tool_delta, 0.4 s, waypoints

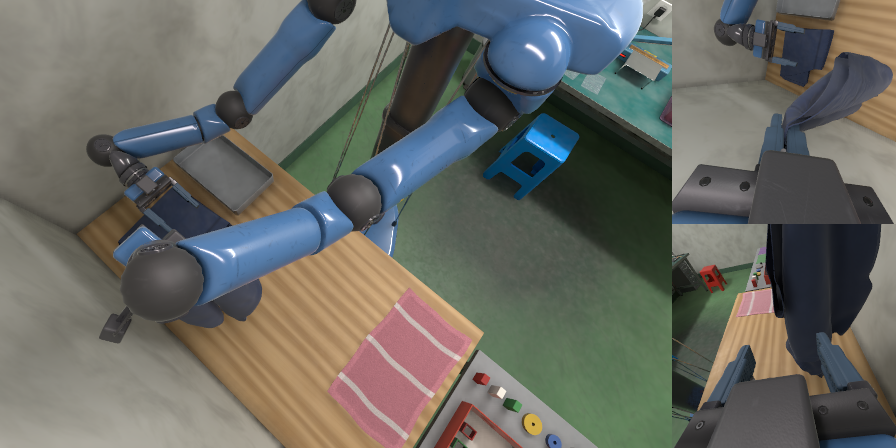R -327 778 313, 73 37 -57, -61 0 -79, 76. L -251 524 148, -45 81 37, 65 59 -48, 7. Base. Camera 1178, 7 93 36, 100 -8 0

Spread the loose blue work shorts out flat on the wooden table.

R501500500498500501500 L500500499500500500499 B500500500
